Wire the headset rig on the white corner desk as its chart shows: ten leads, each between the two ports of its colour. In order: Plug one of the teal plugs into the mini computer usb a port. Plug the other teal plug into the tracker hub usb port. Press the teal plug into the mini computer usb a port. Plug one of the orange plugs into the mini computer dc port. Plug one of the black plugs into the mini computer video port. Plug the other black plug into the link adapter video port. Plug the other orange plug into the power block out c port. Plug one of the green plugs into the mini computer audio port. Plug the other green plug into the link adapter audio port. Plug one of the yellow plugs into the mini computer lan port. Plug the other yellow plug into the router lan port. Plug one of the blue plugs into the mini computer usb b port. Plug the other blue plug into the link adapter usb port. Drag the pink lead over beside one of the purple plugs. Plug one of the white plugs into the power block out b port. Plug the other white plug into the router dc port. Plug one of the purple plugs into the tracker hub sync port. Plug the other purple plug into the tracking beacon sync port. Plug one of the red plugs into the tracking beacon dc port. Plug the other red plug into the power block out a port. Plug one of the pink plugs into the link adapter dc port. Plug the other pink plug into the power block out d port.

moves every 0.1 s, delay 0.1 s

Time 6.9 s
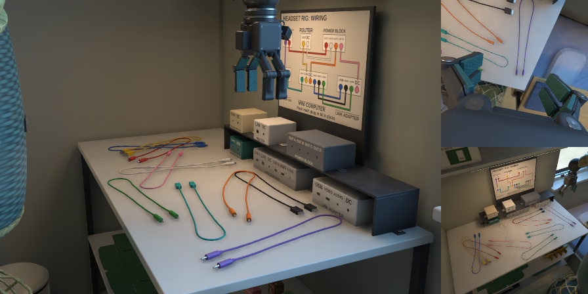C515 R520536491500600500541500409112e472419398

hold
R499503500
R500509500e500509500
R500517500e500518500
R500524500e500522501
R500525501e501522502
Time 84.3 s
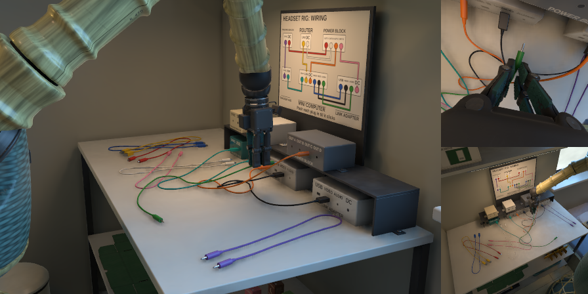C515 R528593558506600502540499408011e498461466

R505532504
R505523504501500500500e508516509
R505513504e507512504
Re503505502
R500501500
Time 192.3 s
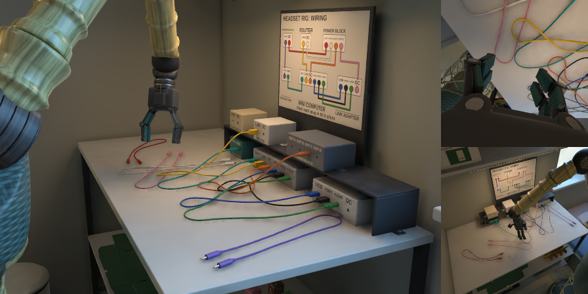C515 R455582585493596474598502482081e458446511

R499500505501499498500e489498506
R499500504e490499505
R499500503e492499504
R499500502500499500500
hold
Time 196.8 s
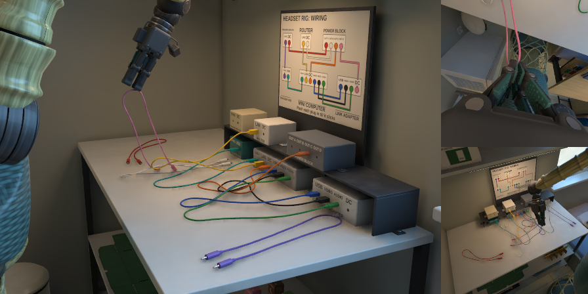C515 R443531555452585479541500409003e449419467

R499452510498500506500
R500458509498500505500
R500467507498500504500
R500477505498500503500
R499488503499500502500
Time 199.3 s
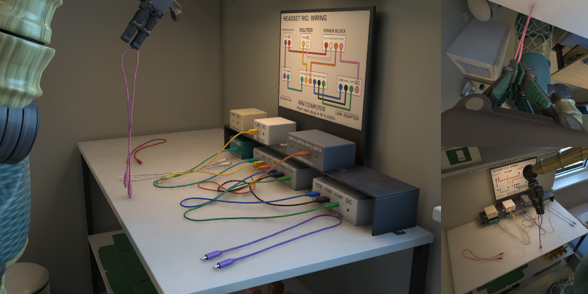C515 R442510560446580476541500409002e449419465

hold
hold
hold
hold
hold
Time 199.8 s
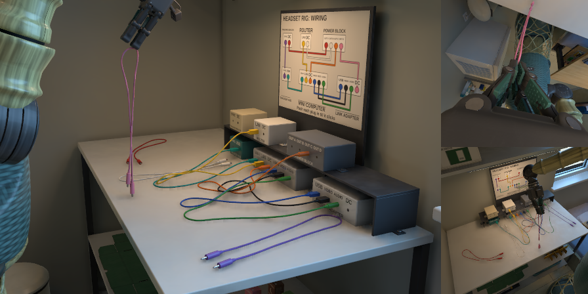C515 R442510560446580476541500409002e449419465

hold
hold
hold
hold
hold
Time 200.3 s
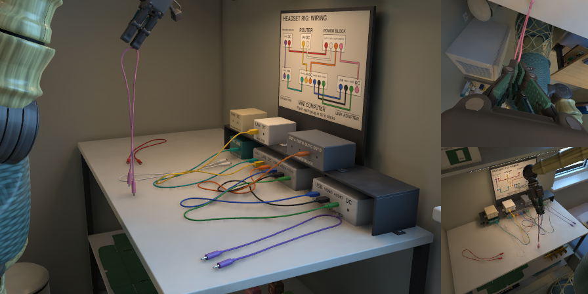C515 R442510560446580476541500409002e449419465

hold
hold
hold
hold
hold
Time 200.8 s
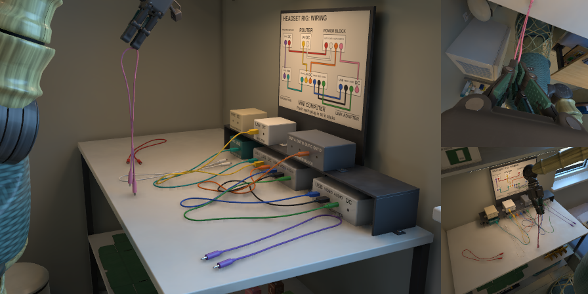C515 R442510560446580476541500409002e449419465

hold
hold
hold
hold
R499507495
R497513489
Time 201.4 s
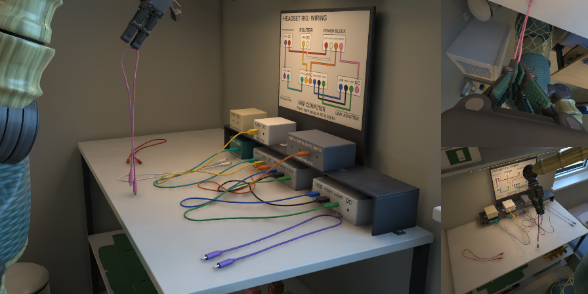C515 R442511559446580476541500409002e449419465

R492515482
R489515477
R491516473
R497517471
R506520470
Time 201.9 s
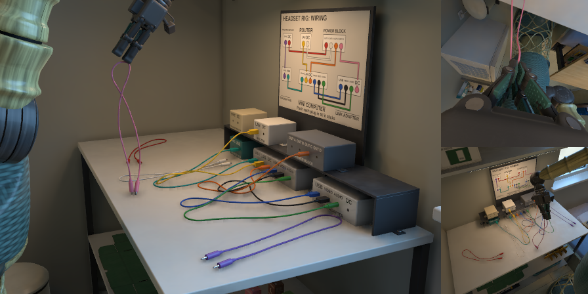C515 R439520546445580476541500409002e449417456

R512523469
R514525468e515504482
R515526468
R517529466
R519532465
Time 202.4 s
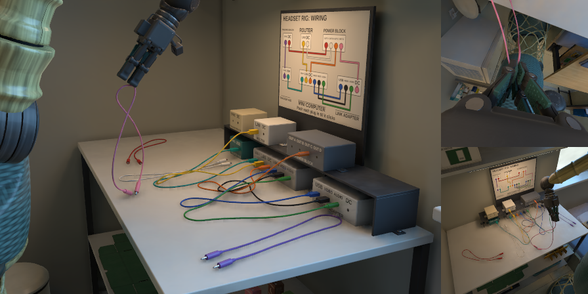C515 R447534529445580476541501409002e457419447

R519534464
R520534464
R519535465
R518536465500500498500
R517536466500500497500
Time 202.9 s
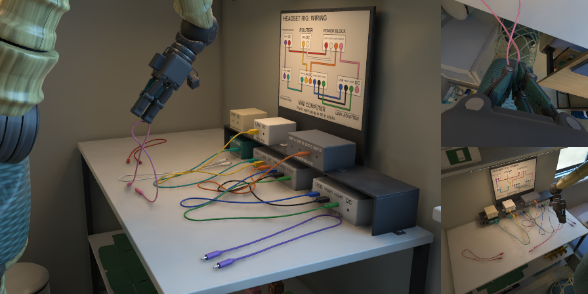C515 R458553510445580476540501408002e467423440

R516536466e516509491
R516537466500499497500e518510493
R516538468
R513534471500500497500
R510531475501500497500
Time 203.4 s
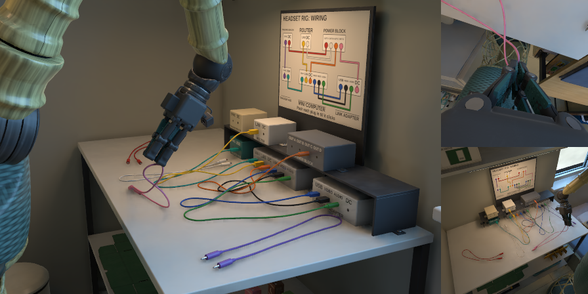C515 R466573492447582477540500408003e477429437

R509529478501500497500
R509529479500500497500
R508529479500500497500
R508529480501499497500e515512502
R508529480501499497500e516513503
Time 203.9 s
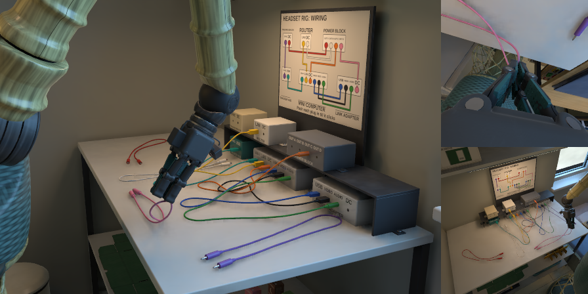C515 R471589481450584479540501409003e485435437

R507530481500500497500e516513506
R506529483500500497500e515513509
R505527486501500497500
R505523488
R504519490500500498500
